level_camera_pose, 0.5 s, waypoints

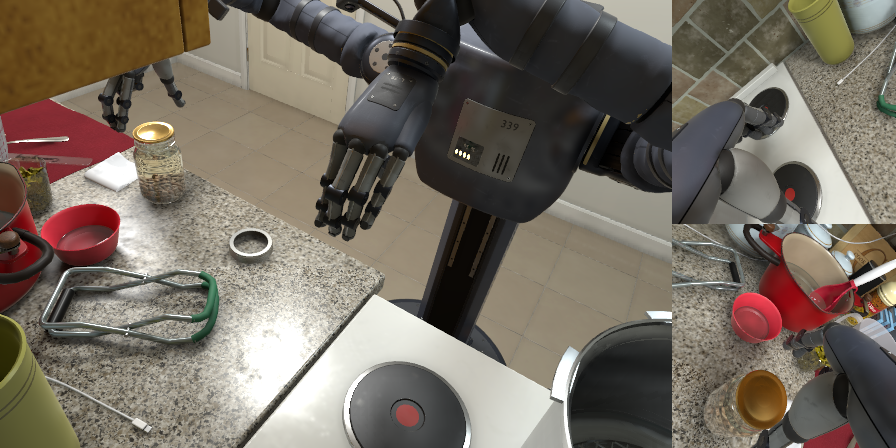R -273 391 724, 0 100 0, -63 0 -78, 96, tips 15 -12 123, 24 105 124, 7 106 125, -10 40 66, -22 39 60. L 51 307 423, 0 100 0, 56 0 83, 96, tips 15 12 123, 21 -106 124, 4 -106 125, -13 -107 122, -28 -104 102. Camera 559, 6 64 77, 100 -9 0
R432598431500600500437500422096t500500500i500500500m500500500r500500500l500500500 L513577356500600500556500583096t500500500i500500500m500500500r500500500l500500500

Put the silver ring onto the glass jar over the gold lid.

R444597422500600500456500410092t500506502i500494501m500496500r500500499
